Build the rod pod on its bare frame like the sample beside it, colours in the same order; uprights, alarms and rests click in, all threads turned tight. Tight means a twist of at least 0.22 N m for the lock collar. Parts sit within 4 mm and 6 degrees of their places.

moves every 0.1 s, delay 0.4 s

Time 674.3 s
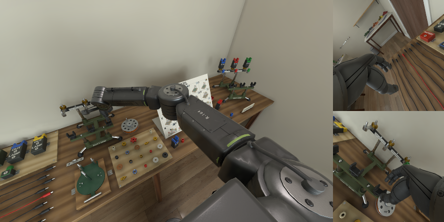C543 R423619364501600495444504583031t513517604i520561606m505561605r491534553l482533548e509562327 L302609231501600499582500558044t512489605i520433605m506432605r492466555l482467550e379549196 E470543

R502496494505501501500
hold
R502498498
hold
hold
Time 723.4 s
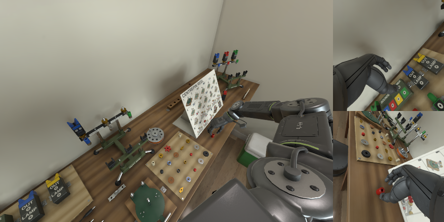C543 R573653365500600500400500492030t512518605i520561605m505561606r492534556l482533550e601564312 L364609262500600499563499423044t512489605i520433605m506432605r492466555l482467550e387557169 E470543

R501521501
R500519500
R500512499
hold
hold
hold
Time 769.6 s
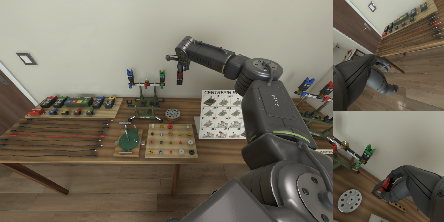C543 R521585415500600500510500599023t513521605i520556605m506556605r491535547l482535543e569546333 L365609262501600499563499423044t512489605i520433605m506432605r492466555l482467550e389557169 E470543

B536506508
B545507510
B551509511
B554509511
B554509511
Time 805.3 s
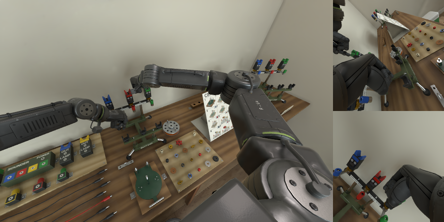C543 R461589382480595524439469573000t518537568i515538604m505537563r492534556l481532550e558555335 L452613340500600502422501437000t518463568i515460605m505463562r491467555l481467550e401549261 E470543

hold
hold
hold
hold
hold
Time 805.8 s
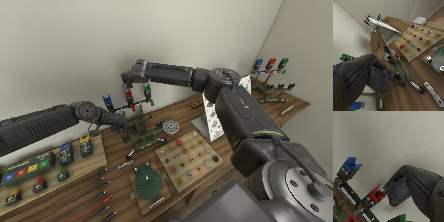C543 R450589390478595524435467569000t518537568i515538604m505537563r492534556l481532550e546554336 L452616337500600500417500444000t518463568i515460605m505463562r491467555l481467550e401553261 E470543

hold
R501499499
hold
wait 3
R499501498
R499504497500500501500
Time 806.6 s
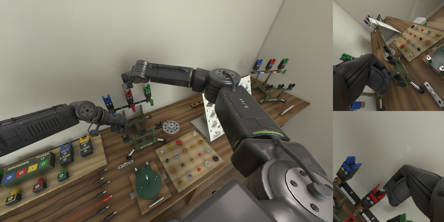C543 R450589390478594524435467569000t518537568i515538604m505537563r492534556l481532550e546555336 L452616337500600500417500444000t518463568i515460605m505463562r491467555l481467550e401553261 E470543

R498506497
R499507498
R500507498
R500507498
R500507498
R500507498
R500506499
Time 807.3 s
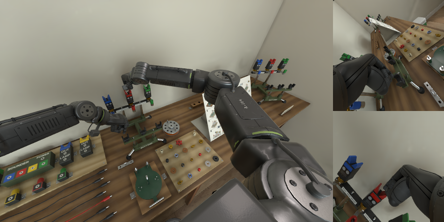C543 R449591390477594524435467569000t518537568i515538604m505537563r492534556l481532550e546556336 L452616337500600500417500444000t518463568i515460605m505463562r491467555l481467550e401553261 E470543

R500506499
R500506499
R501507498
R501507498
R501508498i500502501
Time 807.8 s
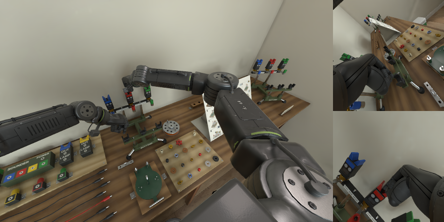C543 R449594390477594524435467569000t518537568i515538604m505537563r492534556l481532550e546557336 L452616337500600500417500444000t518463568i515460605m505463562r491467555l481467550e401553261 E470543

R500510498
R500512499i500502501
R499514500i500499500
R500515500
R500515501i500496499
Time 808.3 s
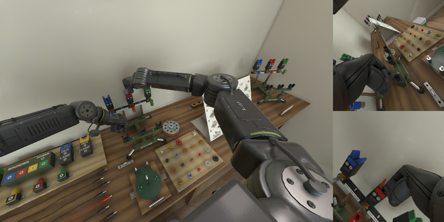C543 R449596390476594524435466568000t518537568i515540604m505537563r492534556l481532550e546559337 L452616338500600500417500444000t518463568i515460605m505463562r491467555l481467550e401553262 E470543

R500515501
hold
hold
R500511501i501493498
R500506501
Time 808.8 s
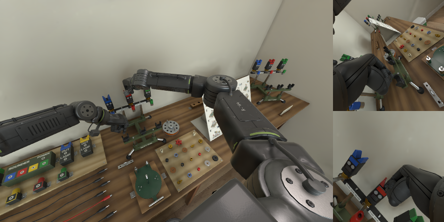C543 R449597390475594525436465568000t518537568i513546606m505537563r492534556l481532550e545560338 L451616338500600500417500444000t518463568i515460605m505463562r491467555l481467550e400553263 E470543

R499500503498500497500i501492498
R499493504498500496500i501491497
R499486503i501492497
R500479500i501495498
R501480498i500499500
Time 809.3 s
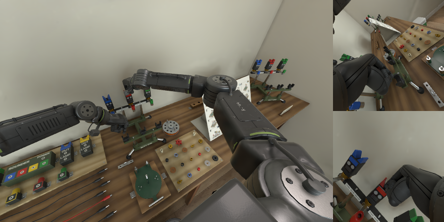C543 R449597390476594525436465568000t518537568i514544606m505537563r492534556l481532550e545560337 L451616338500600500417500444000t518463568i515460605m505463562r491467555l481467550e401553263 E470543

Ri499504501
hold
Ri499504501
Ri500500501
L500500499
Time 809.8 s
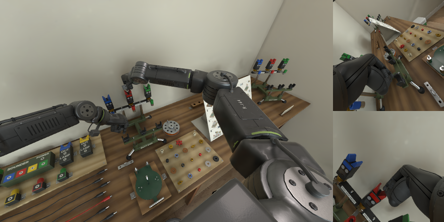C543 R449591390479595523434468569000t518536568i515536603m505537563r492534556l481532550e545556336 L452616337500600500417500444000t518463568i515460605m505463562r491467555l481467550e401553261 E470543

R502497490500501500500i500499500
R507492477500503500500i500501500e511494500
R515497460500505501500e522497500
R524511446500507501500
R530529437500507501500
